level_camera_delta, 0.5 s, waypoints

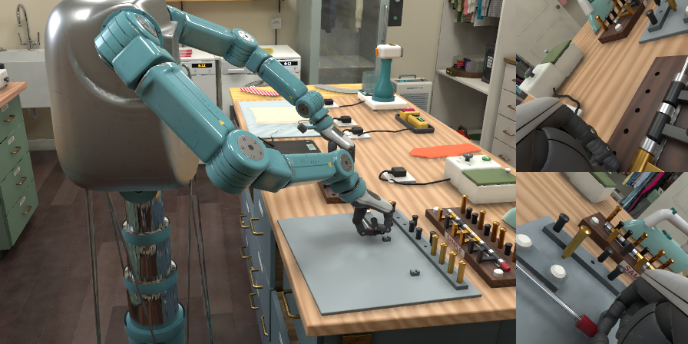R 272 613 1103, 3 100 0, 99 -3 12, 0, tips 18 39 106, 19 51 108, 6 43 68. L 249 598 1500, 0 100 0, -94 0 33, 0, tips 13 -42 124, 21 -50 125, 4 -50 125. Base. Camera 632, 0 37 93, 100 0 0

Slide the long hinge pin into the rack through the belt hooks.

R499500522502500489501t500501499i500498499m500500501 L498510500500500501500t502495499i500504499m500501499 B500500500
